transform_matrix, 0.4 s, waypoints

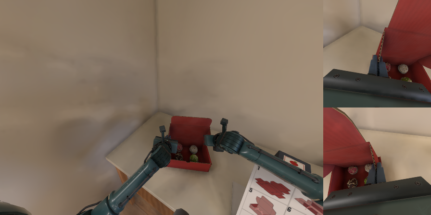R 552 -182 945, 70 3 -72, 7 -100 2, 2. L 545 40 934, 89 -6 -46, -9 -100 -3, 2. Base. Camera 118 13 1395, 84 13 -52, 15 -99 0
right matrix: 0.714 0.068 0.697 0.552 0.061 -0.998 0.035 -0.182 0.697 0.018 -0.717 0.945; gripper: 0.002
left matrix: 0.454 -0.086 0.887 0.545 -0.066 -0.996 -0.063 0.040 0.888 -0.030 -0.458 0.934; gripper: 0.002
base: 0.000 0.000 0.000

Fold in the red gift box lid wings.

right matrix: 0.432 -0.086 0.898 0.527 -0.075 -0.995 -0.060 -0.173 0.899 -0.041 -0.436 0.916; gripper: 0.000
left matrix: 0.120 0.068 0.990 0.525 0.031 -0.997 0.064 0.030 0.992 0.023 -0.122 0.902; gripper: 0.000
